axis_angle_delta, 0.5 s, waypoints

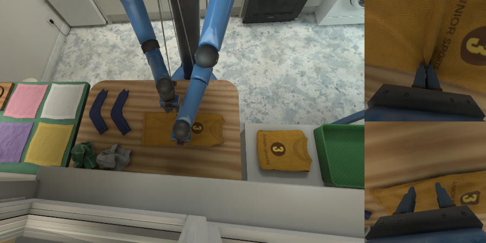R 483 -51 192, 11 -1 -99, 1 100 -1, 51. L 642 -1 156, 0 -14 -99, 1 99 -14, 8. Base. Camera 821 124 1028, -31 -13 -94, -6 99 -12

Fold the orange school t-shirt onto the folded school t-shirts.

right position: 0.2 4.2 -0.5; rotation: 0.27 0.96 -0.02 0.8
left position: 0.0 0.3 0.3; rotation: -1.00 -0.04 0.00 12.9; gripper: 0.8
base: 0.0 0.0 0.0
